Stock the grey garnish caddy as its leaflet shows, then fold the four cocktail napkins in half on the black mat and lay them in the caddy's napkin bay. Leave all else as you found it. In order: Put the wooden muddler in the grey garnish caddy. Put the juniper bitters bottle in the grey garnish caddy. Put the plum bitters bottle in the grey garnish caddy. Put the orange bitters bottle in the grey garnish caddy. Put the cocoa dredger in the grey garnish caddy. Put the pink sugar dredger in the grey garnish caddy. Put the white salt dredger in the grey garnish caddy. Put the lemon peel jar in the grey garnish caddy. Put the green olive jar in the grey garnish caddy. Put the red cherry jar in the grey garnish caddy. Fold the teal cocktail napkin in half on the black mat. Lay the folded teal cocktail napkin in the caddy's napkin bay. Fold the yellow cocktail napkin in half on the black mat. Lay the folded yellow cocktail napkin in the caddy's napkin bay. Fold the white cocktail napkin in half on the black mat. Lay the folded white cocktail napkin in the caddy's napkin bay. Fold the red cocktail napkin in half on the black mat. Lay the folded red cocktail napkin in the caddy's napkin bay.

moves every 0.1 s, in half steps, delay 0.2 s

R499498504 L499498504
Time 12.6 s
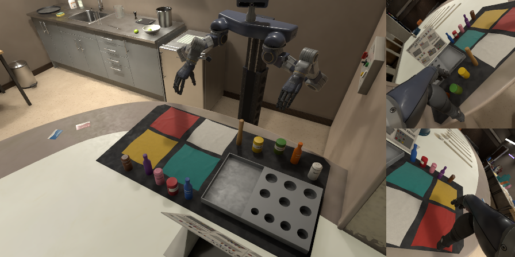C543 R485686534500600500432500426096t515488623i521606624m504606625r487607622l472604602e479674618 L611687500500600500568500574096t515512623i521394624m504394625r487393622l472396602e671691554

hold
Li501500500r500511501l500502501
Li502500500m501500500r500542494l502524507
Li502500500m502500500r502563467l506554496
Lr503549448l507560468
Lr502521458l505537455
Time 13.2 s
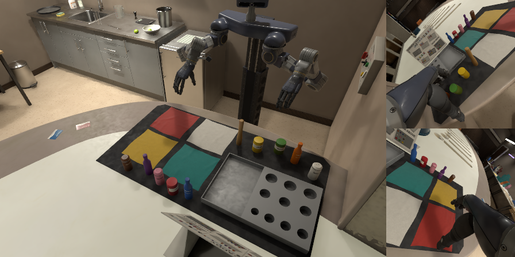C543 R485686534500600500432500426096t515488623i521606624m504606625r487607622l472604602e479673618 L611687501500600500568500574096t515512623i523395624m505394625r487425619l473412608e671691553

Ll501510466
hold
Lt500499500i500502501m500501500r500499495l500499494
R498500512 L496498501t500491501i500512501m500509500
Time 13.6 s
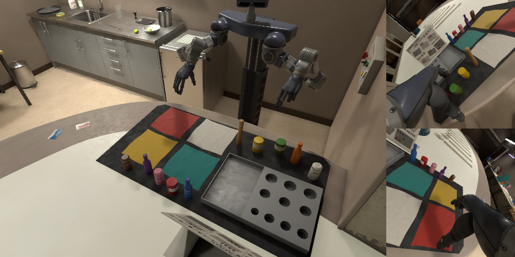C543 R485686534500600500432500426096t515488623i521606624m504606625r487607622l472604602e479673618 L611687501500600500568500574096t515512623i523394624m506394625r490460570l478462563e671691553

R491500525 L488500500500498500500t500488501i500514501m500512500
R482498543 L478500498500496500500t500485501i501511500m500512500
R474498560 L470500498498494500500t500487500i501510500m500512500
R470498572 L462500495498492500500t500494500i500504500m500511500
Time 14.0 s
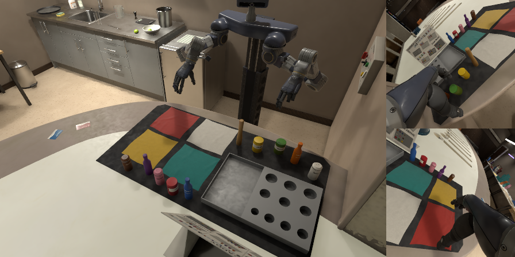C543 R484686539500600500432500426096t515488623i521606624m504606625r487607622l472604602e477675622 L609688500500600501567500575078t515500624i523409626m506406625r490459566l478461560e670691552

R467498579 L458502494500492500500t500494500i500504500m500505500
R466498583e468518561 L457502492500492500500t500498500i500499500m501500500
R466498583e469516567 L457502492500492500500t500491500i500503500m500502500r500500499l500499499
R466498585e473514568 L457502492498492500500t500498500r500501500l500499500
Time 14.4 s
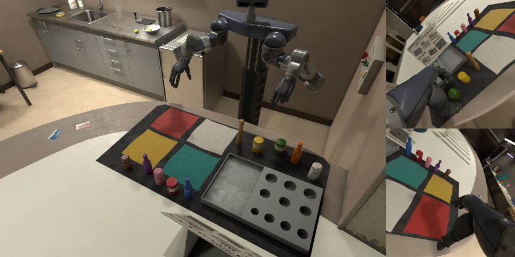C543 R477686553500600500432500426096t515488623i521606624m504606625r487607622l472604602e472679630 L601688498500600500563500578062t515491624i524414626m506415625r490459566l478461560e667690548

R464498585e470498582 L457502492498492500500t500493500i500503500m500504500r500500499l501500499
R464498585e470478596 L457502492500492500500t500502500m500501500r500500501l501500501
R464496583e475472603 L457502492500492500500t500503500
R466498583e486484597 L457502492498492502500
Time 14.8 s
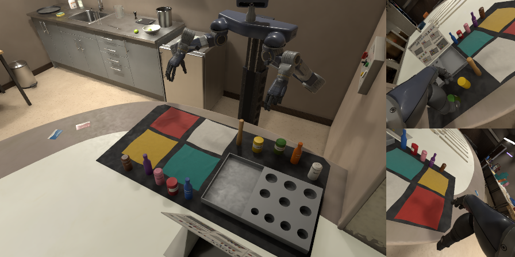C543 R470686571500600500432500426096t515488623i521606624m504606625r487607622l472604602e465681647 L592689495500600500558500582053t515485624i524417626m506417625r490460565l479461559e662688543

R466498583e496504587 L457502492498492500500
R466498583e502518576 L457502492500492500500
R466500583e506508587 L457502492500492500500
R464498583e512500590 L457502492498492500500
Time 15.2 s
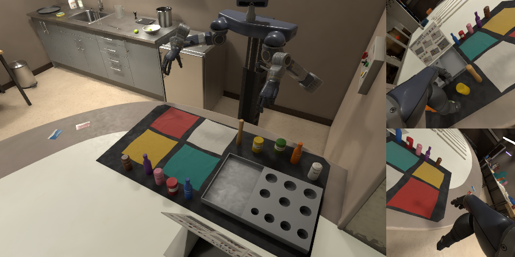C543 R461686591500600500432500426096t515488623i521606624m504606625r487607622l472604602e462680672 L581690493500600500552500586057t515489624i524417626m506417625r490460567l479461560e655684536

R464496583e517506581 L457502492498490502500
R468498584e522518569 L459506492500490502500
R466498583e525522564 L461508491500488500500
R466500583e529522564 L461512491500490500500
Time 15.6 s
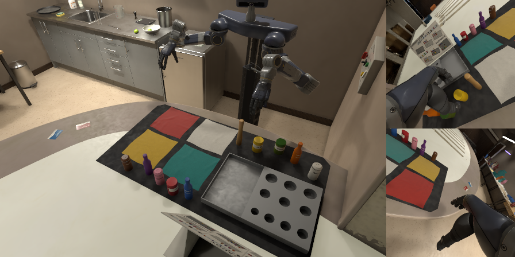C543 R454686609500600500433500426096t515488623i521606624m504606625r487607622l472604602e466681691 L571691490500600500546500589057t515489624i524417626m506417625r490460567l479461560e647682531

R466500583 L461516491500494500500
R469498580500500500500 L465518491498496500500
R470498574 L469522494498496500500
R474498564 L476522496
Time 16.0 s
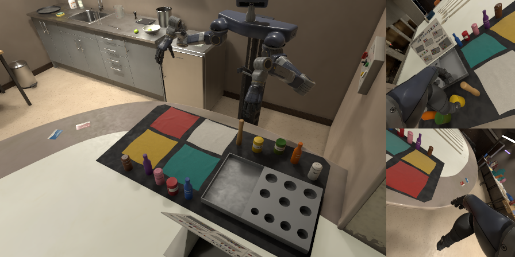C543 R447686624500600500433500426096t515488623i521606624m504606625r487607622l472604602e471685701 L563694488501600500541500591057t515489624i524417626m506417625r490460567l479461560e642681528

R479498555 L482520497500498502500e489502496
R484498544 L489518496
R490498531e513500519 L493512497500498500500
R495498517 L496506499
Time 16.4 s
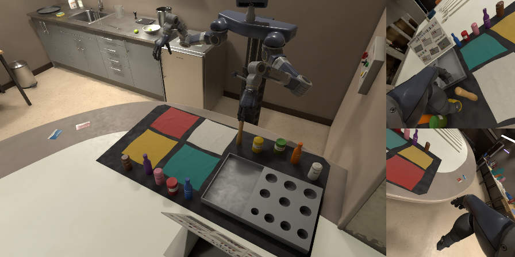C543 R441686638500600500433500426096t515488623i521606624m504606625r487607622l472604602e477689709 L558699487500600500539500592057t515489624i524417626m506417625r490460567l479461560e638683527

hold
R502500502
hold
hold
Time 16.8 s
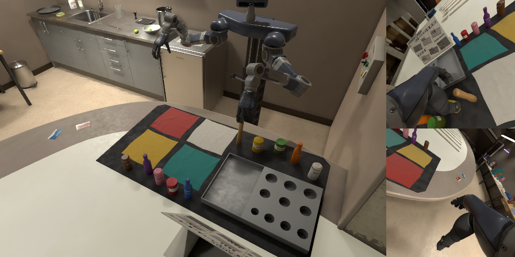C543 R440686641500600500433500426096t515488623i521606624m504606625r487607622l472604602e478689711 L557700487501600500538500592057t515489624i524417626m506417625r490460567l479461560e637683527

L504500503
hold
R504498503
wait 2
L502500500
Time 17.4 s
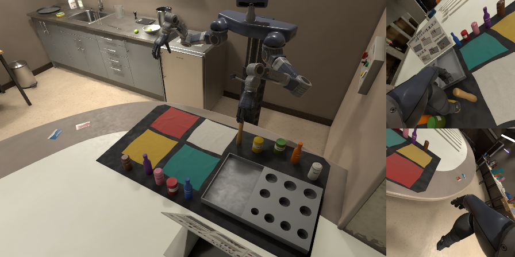C543 R440685641500600500433500426096t515488623i521606624m504606625r487607622l472604602e478689711 L557700487501600500538500592057t515489624i524417626m506417625r490460567l479461560e637683527

L502508500
L502520500
L502534498
L502544498500500502500
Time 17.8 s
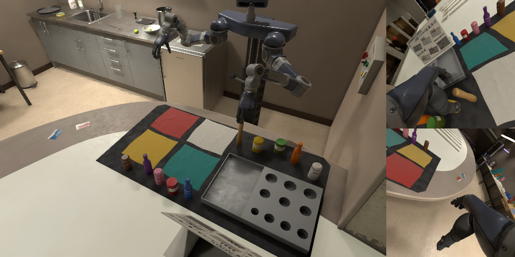C543 R440685641500600500433500426096t515488623i521606624m504606625r487607622l472604602e478689711 L557703487501600500538500592057t515489624i524417626m506417625r490460567l479461560e637684527

L502542498
L502536498
L502528500
R502498502 L502518500
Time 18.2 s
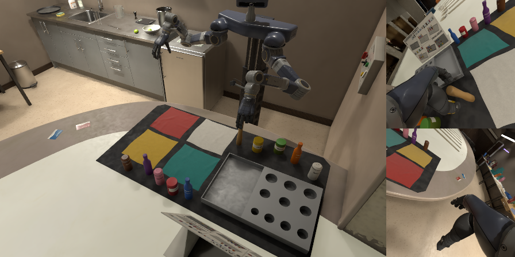C543 R440685641500600500433500426096t515488623i521606624m504606625r487607622l472604602e478689711 L557711486500600500538500592057t515489624i524417626m506417625r490460567l479461560e638689529

L502508500
hold
hold
hold
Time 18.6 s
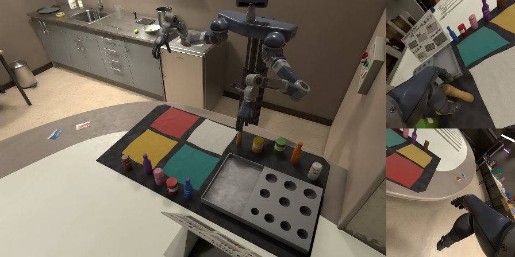C543 R440685641500600500433500426096t515488623i521606624m504606625r487607622l472604602e478689711 L557714486500600500538500592057t515489624i524417626m506417625r490460567l479461560e639692530

hold
L502498502
L504498503
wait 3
Lt500495500i500505500m500505500
hold
Lt500495500i500505500m500505500
Lt500496500i500505500m500505500
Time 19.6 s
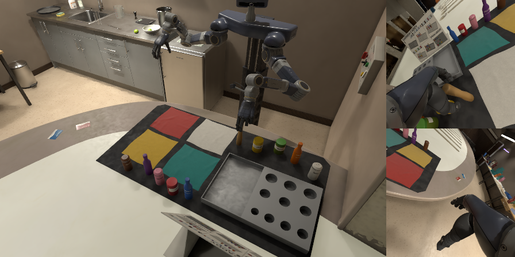C543 R440685641500600500433500426096t515488623i521606624m504606625r487607622l472604602e478689711 L557714486500600500538500592055t515488624i524418626m506418625r490460567l479461560e639692530

Lt500496500i500506500m500505500
Lt500496500i500506500m500505500
Lt500496500i500506500m500505500
Lt500496500i500506500m500505500
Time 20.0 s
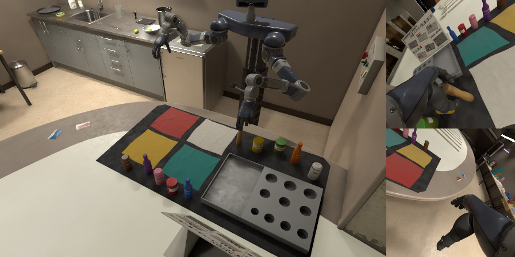C543 R440685641500600500433500426096t515488623i521606624m504606625r487607622l472604602e478689711 L557714486500600500538500592040t515482624i524427626m506426625r490460567l479461560e639692530

Lt500496500i500506500m500505500
Lt500495500i500507500m500505500
Lt500495500i500507500m500505500
Lt500495500i500507500m500505500
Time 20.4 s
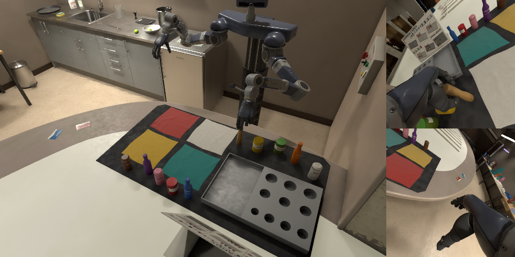C543 R440685641500600500433500426096t515488623i521606624m504606625r487607622l472604602e478689711 L557714486500600500538500592029t515477625i524434626m506433625r490460567l479461560e639692530

Lt500495500i500507500m500505500
Lt499500500i500502499m500505500
Lm500505500
Lm500506500
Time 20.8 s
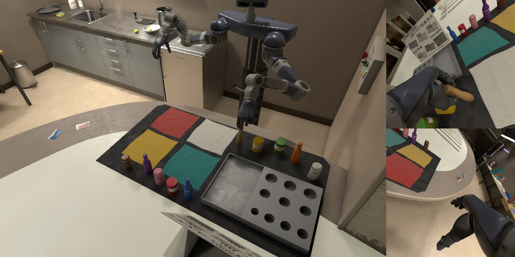C543 R440685641500600500433500426096t515488623i521606624m504606625r487607622l472604602e478689711 L557714486500600500538500592019t515473625i525440627m506439626r490460567l479461560e639692530

Lt501492498i499505499m500501499r500500499l500500499
Lt502484496i499508498m500503497r500500497l500500497
Lt502483496
Li498508498m500505498r500500497l501500497
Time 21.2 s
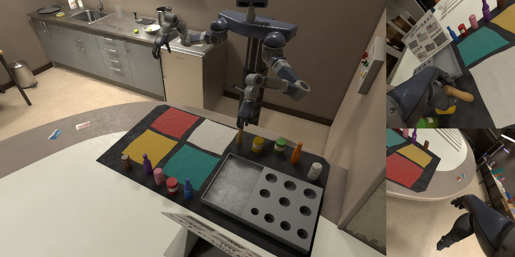C543 R440685641500600500433500426096t515488623i521606624m504606625r487607622l472604602e478689711 L557714486500600500538500592018t515474625i524441626m506441626r490460566l479461559e639692530

Li498509497m500505498r500500497
Li497510497r500500497l501499498
Lr500500497l500500498
Lm500506497r500500497l500500498
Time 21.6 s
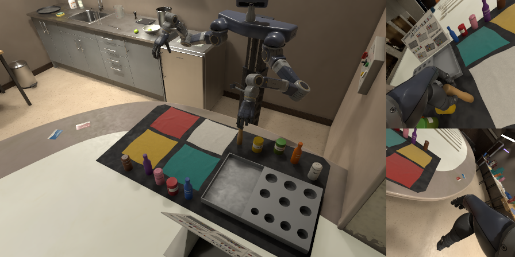C543 R440685641500600500433500426096t515488623i521606624m504606625r487607622l472604602e478689711 L557714486500600500538500592016t515472624i525441626m506441625r490460562l479461556e639692530

Lt502485496l500500498
L502490502i498511496r500499497l500499498
L502476502t502484496l500499498
L502458500e494470489
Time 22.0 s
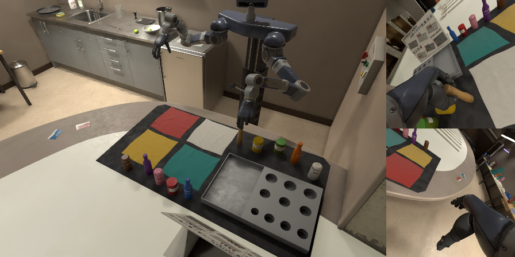C543 R440685641500600500433500426096t515488623i521606624m504606625r487607622l472604602e478689711 L557714486500600500538500592016t515472624i524441626m506441625r490460559l479460553e639692530

L502442500t502483496r500499499l500499499e492462486
L504430501t502481495i498512496m499507498e488458486
L504420501m499507497r499499499e486454485
L520424493502498500500r499499499e494452489
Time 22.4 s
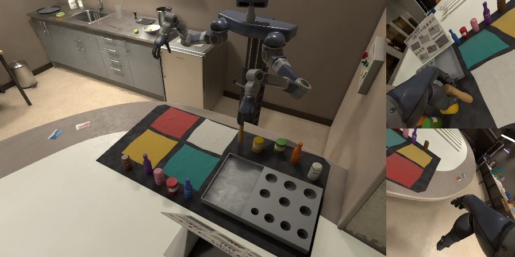C543 R440685641500600500433500426096t515488623i521606624m504606625r487607622l472604602e478689711 L557706486500600500538500592016t515472625i524441626m507441625r490459557l478459551e638687528

L544440482502492500500t503482495r500498499e513466498
L564460473500488500500e527480507
L573476467500488500500e536490513
L575486467500488500500
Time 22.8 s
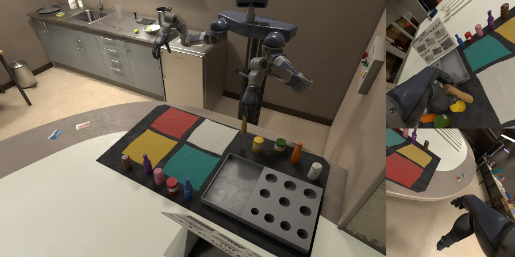C543 R440685641500600500433500426096t515488623i521606624m504606625r487607622l472604602e478689711 L563690483500600500535500594015t514472625i525442626m506442625r490457556l478458551e640677527

L571488469500488500500
L562488473500490500500
L553490477498492500500i496513495m500505498
L542492483498494500500
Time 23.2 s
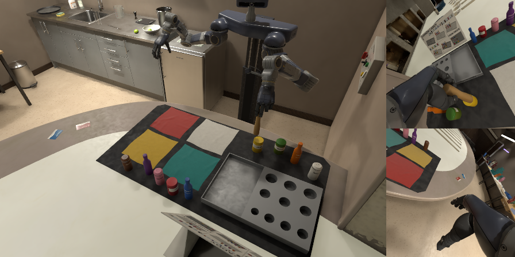C543 R440685641500600500433500426096t515488623i521606624m504606625r487607622l472604602e478689711 L579687476500600501526500597015t514472625i525442626m506442625r490457556l478458551e647677530

L530494489500494500500
L520496493
hold
hold
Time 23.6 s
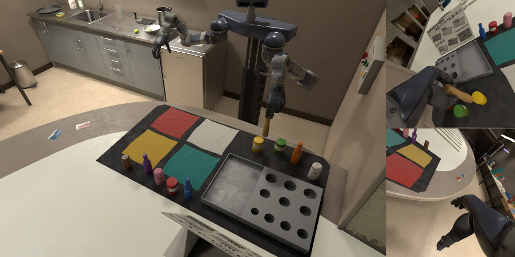C543 R440685641500600500433500426096t515488623i521606624m504606625r487607622l472604602e478689711 L586685472499600500522500598016t514472625i524441626m506442625r490457556l478458551e649677531

hold
hold
hold
hold
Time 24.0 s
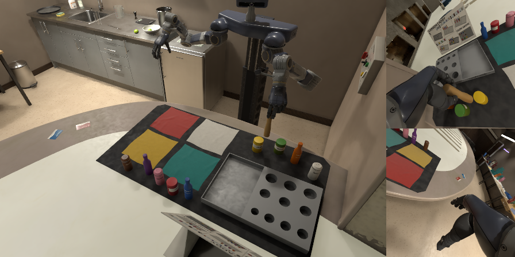C543 R440685641500600500433500426096t515488623i521606624m504606625r487607622l472604602e478689711 L587685472500600500522500598016t514472625i524441626m506442625r490457556l478458551e650677531

hold
B502500500
B507501500
B514502500
B522503500
Lt504482494i497514494 B529504500
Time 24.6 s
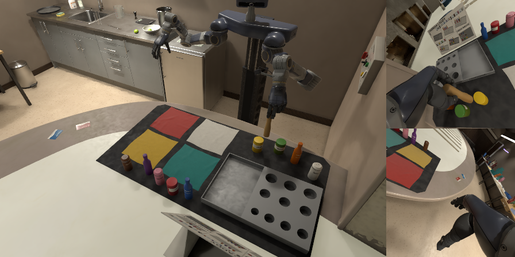C543 R439685639500600500432500426096t515488623i521606624m504606625r487607622l472604602e476689708 L586685470499600500522500598016t514472625i524441626m506442625r490457556l478458551e648677529

B536505500
B541505500
B546506500
B550506500
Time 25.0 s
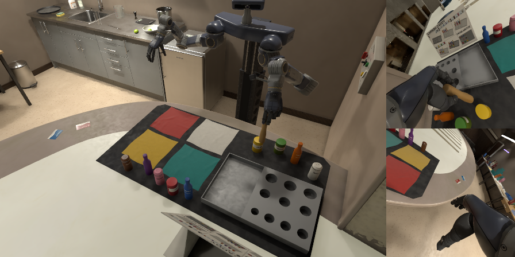C543 R430685626500600500433500426096t515488623i521606624m504606625r487607622l472604602e468689696 L577685457500600500522500598016t515472624i524441626m506442625r490457556l478458551e639677516

L502498502 B554507500
B556507500
B558507499
B558507499
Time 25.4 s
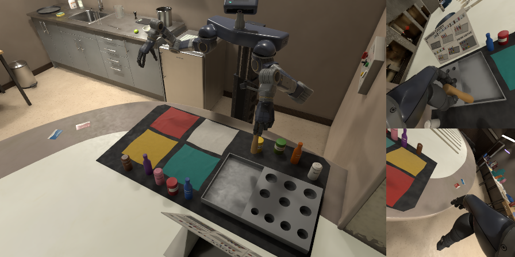C543 R418685609500600500433500426096t515488623i521606624m504606625r487607622l472604602e458689682 L565685440500600500522500598016t515472624i524441626m506442625r490457556l478458551e629677502

B558508500
B556507500
B553507500
Lt503482495m500504498 B549506500
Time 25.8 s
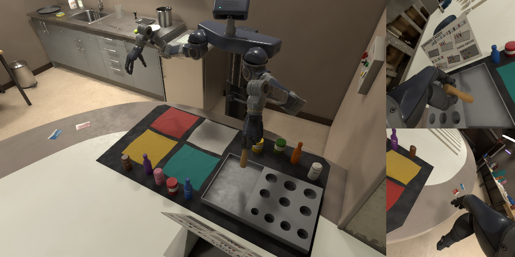C543 R403685588500600500432500426096t515488623i521606624m504606625r487607622l472604602e443689661 L550685419500600500522500598016t515472624i524441626m506442625r490457556l478458551e614677481

B545506500
B540505500
B534505500
B527504500
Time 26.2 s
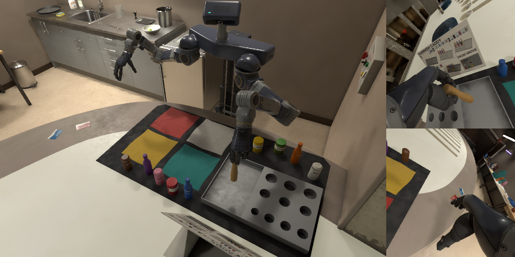C543 R390685569500600500432500426096t515488623i521606624m504606625r487607622l472604602e428689640 L536685400500600500522500598016t515472624i524441626m506442625r490457556l478458551e599677460

B520503500
B513501500
L503496507
hold
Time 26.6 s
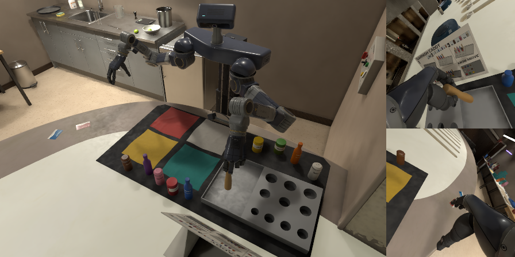C543 R384685562500600500432500426096t515488623i521606624m504606625r487607622l472604602e423689633 L531686393500600500522500598016t515472624i524441626m506442625r490457556l478458551e595677453

hold
Li497515494m500503499
hold
hold
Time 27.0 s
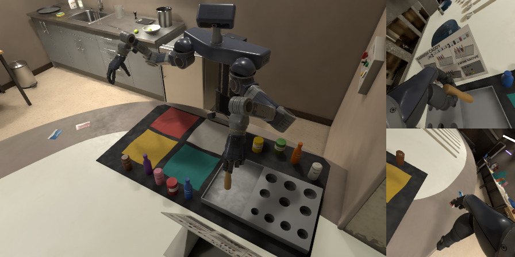C543 R385685563500600500432500426096t515488623i521606624m504606625r487607622l472604602e423689632 L531685393499600500522500598016t515472624i524441626m506442625r490457556l478458551e594677452

hold
hold
hold
hold
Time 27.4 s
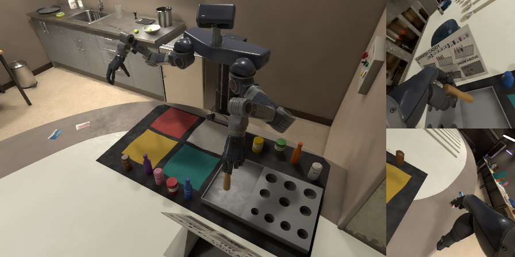C543 R384685562500600500432500426096t515488623i521606624m504606625r487607622l472604602e422689632 L531686392500600500522500598016t515472624i524442626m506442625r490457556l478458551e593677452

L513502496
L527506489500498500500
L542510481500496502500
L553512477498496502500
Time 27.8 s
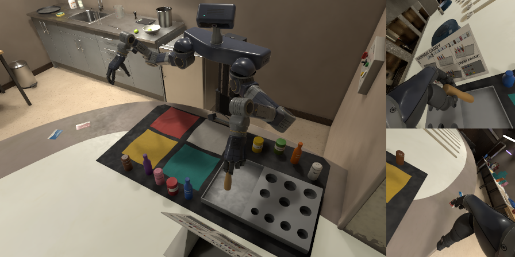C543 R384685562500600500432500426096t515488623i521606624m504606625r487607622l472604602e422689632 L533686391500600500521500598016t515472624i524442626m506442625r490457556l478458551e595678453

L564516471498494502500
L569516470500494502500e525510519
L569518468500494502500e525508519
L569520468498494502500
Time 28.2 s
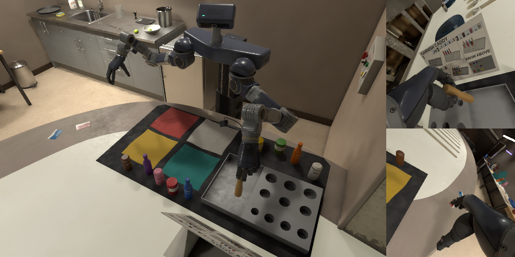C543 R384685562500600500432500426096t515488623i521606624m504606625r487607622l472604602e422689632 L546690385498600500517501598016t515472624i524442626m506442625r490457556l478458551e600681457

L562526473498494500500
L551532479498496500500
L531540487
L515540495
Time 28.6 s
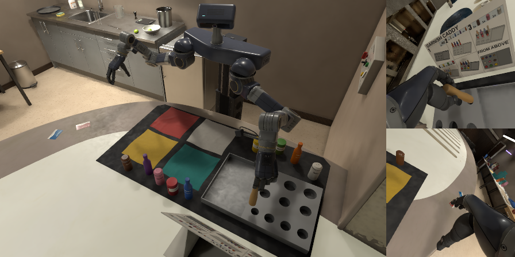C543 R384685562500600500432500426096t515488623i521606624m504606625r487607622l472604602e422689632 L559696378498600499513502599016t515472624i524442626m506442625r490457556l478458551e604685460

L506532501
L502522502
L499512504
hold
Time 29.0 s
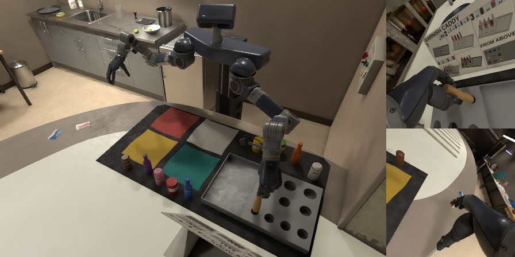C543 R384685562500600500432500426096t515488623i521606624m504606625r487607622l472604602e422689632 L561703377498600498513502599016t515472624i524442626m506442625r490457556l478458551e604690462

L502498502
hold
hold
hold
L500498502
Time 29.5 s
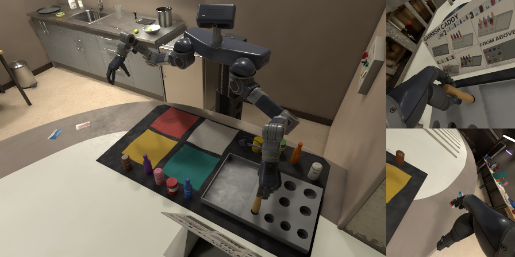C543 R384685562500600500432500426096t515488623i521606624m504606625r487607622l472604602e422689632 L561704378498600498513502599016t515472624i524442626m506442625r490457556l478458551e604690462

L500500502
L500504502
L500508502e502500502
L500510502e502500502
L502510502
L502510502
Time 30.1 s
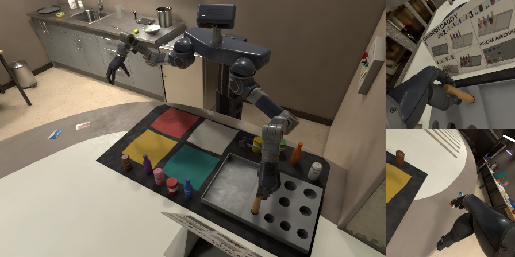C543 R384685562500600500432500426096t515488623i521606624m504606625r487607622l472604602e422689632 L561705377498600498513502599016t515472624i524442626m506442625r490457556l478458551e604690463

L502508502t502483495m501503499
L500508502
L500510502
L500510502
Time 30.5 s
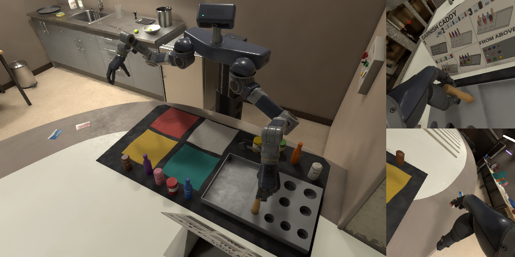C543 R384685562500600500432500426096t515488623i521606624m504606625r487607622l472604602e422689632 L561708377498600498513502599016t514472624i524442626m506442625r490457556l478458551e604691463

L502510502
L502508502
L502508502
L502510502t504483496
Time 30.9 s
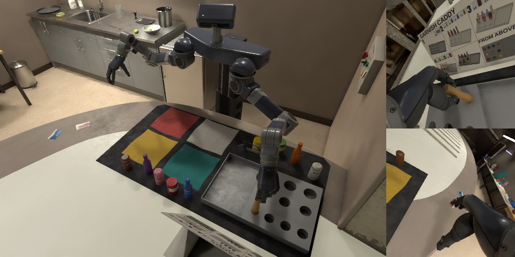C543 R384685562500600500432500426096t515488623i521606624m504606625r487607622l472604602e422689632 L561710377498600498513502599016t514472624i524442626m507441625r490457556l478458551e604693464

L501510504
L501510504
L502508502
L502508502
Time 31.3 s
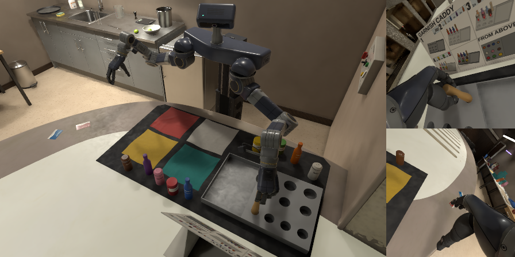C543 R384685562500600500432500426096t515488623i521606624m504606625r487607622l472604602e422689632 L561713378498600498513502599016t514472625i524442626m507441625r490457556l478458551e604695465

hold
L502500500
hold
L502500500
